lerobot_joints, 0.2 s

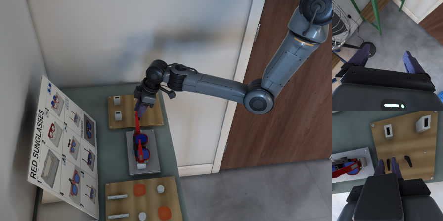R joints 11 6 74 85 -4 -76 -27, 263 -707 877, 24 -24 -94, -71 -71 0, 22. L joints 82 33 -105 93 -48 14 -134, 476 47 1015, -10 -51 -85, -97 25 -3, 94. Torso joints 565. Base. Camera 951 -109 1811, -58 -40 -71, -60 80 4
{"right_j1.pos": 10.8, "right_j2.pos": 5.9, "right_j3.pos": 74.5, "right_j4.pos": 85.1, "right_j5.pos": -3.8, "right_j6.pos": -76.5, "right_j7.pos": -26.9, "right_grip.pos": 23, "left_j1.pos": 82.1, "left_j2.pos": 33.1, "left_j3.pos": -104.7, "left_j4.pos": 92.9, "left_j5.pos": -47.7, "left_j6.pos": 13.6, "left_j7.pos": -134.4, "left_grip.pos": 100, "t1.pos": 564.8, "forward.pos": 0.0, "left.pos": 0.0, "turn_left.pos": 0.0}

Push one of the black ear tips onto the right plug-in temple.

{"right_j1.pos": 10.6, "right_j2.pos": 6.0, "right_j3.pos": 74.9, "right_j4.pos": 81.8, "right_j5.pos": -4.0, "right_j6.pos": -73.2, "right_j7.pos": -27.2, "right_grip.pos": 23, "left_j1.pos": 82.1, "left_j2.pos": 33.1, "left_j3.pos": -104.7, "left_j4.pos": 92.9, "left_j5.pos": -47.7, "left_j6.pos": 13.6, "left_j7.pos": -134.4, "left_grip.pos": 100, "t1.pos": 564.8, "forward.pos": 0.0, "left.pos": 0.0, "turn_left.pos": 0.0}
